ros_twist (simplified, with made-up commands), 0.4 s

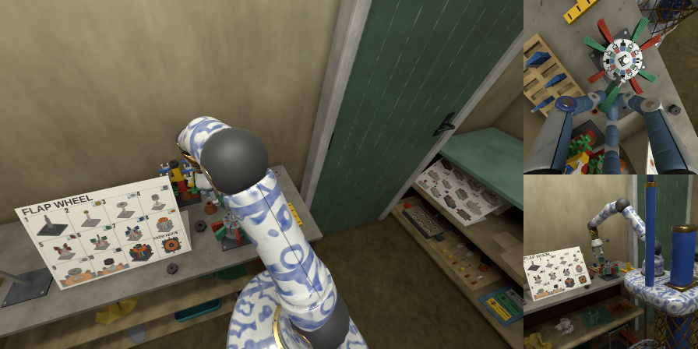R 487 144 167, -12 -15 -98, -46 88 -8, 9, tips 0 -16 146, 9 7 144, -8 7 144. Base. Camera 17 127 747, 67 -21 -72, -30 -96 0

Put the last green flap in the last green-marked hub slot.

twist: {linear: {x: 0.000, y: 0.001, z: -0.032}, angular: {x: 0.01, y: 0.05, z: 0.16}}
gripper: {position: 0.000}
thumb: {thumb_x: 0.000, thumb_y: 0.000, thumb_z: 0.000}
index: {index_x: 0.000, index_y: 0.000, index_z: 0.000}
middle: {middle_x: 0.000, middle_y: 0.000, middle_z: 0.000}
cmd_vel: {linear: {x: 0.000, y: 0.000}, angular: {z: 0.000}}
